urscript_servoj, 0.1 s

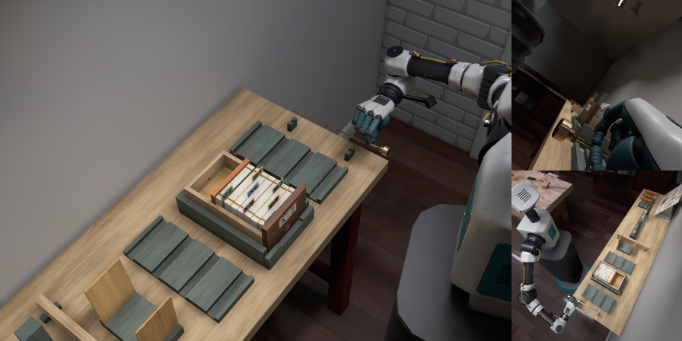R joints -3 60 64 148 -96 -106, 311 -398 936, 20 73 -65, 19 62 76, 0, tips 18 38 106, 21 51 108, 6 44 66, -10 42 59, -22 41 53. Torso joints 416. Base. Camera 162 649 2123, 25 -58 -78, -94 -34 -6
servoj([-0.0531, 1.0447, 1.1139, 2.5865, -1.6792, -1.8417])
rq_move(255)
set_thumb([0.018, 0.038, 0.106])
set_index([0.021, 0.051, 0.108])
set_middle([0.006, 0.044, 0.066])
set_ring([-0.010, 0.042, 0.059])
set_little([-0.022, 0.041, 0.053])
set_torso([0.416])
set_base([0.000, 0.000, 0.0000])

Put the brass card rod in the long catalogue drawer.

servoj([-0.0424, 1.0157, 1.0491, 2.6341, -1.7623, -1.8626])
set_thumb([0.019, 0.046, 0.101])
set_index([0.021, 0.043, 0.103])
set_middle([0.006, 0.044, 0.064])
set_ring([-0.010, 0.043, 0.058])
set_little([-0.022, 0.041, 0.052])
